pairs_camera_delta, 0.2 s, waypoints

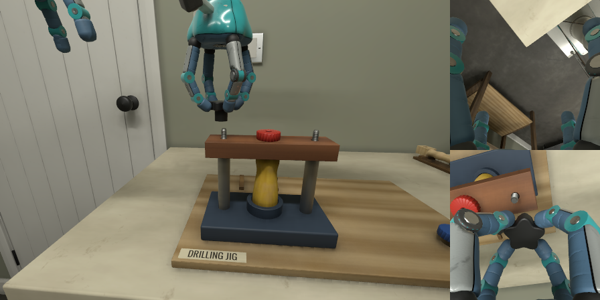R -6 -68 295, 1 95 30, -45 -26 85, 32, tips 0 -23 122, 22 0 122, 0 22 122, -24 0 122. L -213 -120 200, 0 96 29, 100 -2 5, 126, tips 0 73 123, 73 0 123, 0 -73 123, -73 0 123. Base. Camera 215, 0 -96 -30

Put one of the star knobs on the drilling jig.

R: position x=+4 y=-7 z=-26 rotation rx=-0.6 ry=-8.6 rz=-2.7 grip=-15 thumb thumb_x=+0 thumb_y=+13 thumb_z=-6 index index_x=-20 index_y=+0 index_z=-10 middle middle_x=+0 middle_y=-21 middle_z=-10 ring ring_x=+22 ring_y=+0 ring_z=-10 | L: position x=+0 y=+0 z=+0 rotation rx=+0.1 ry=+0.0 rz=+0.0 | base forward=+0 left=+0 turn_left=+0.0
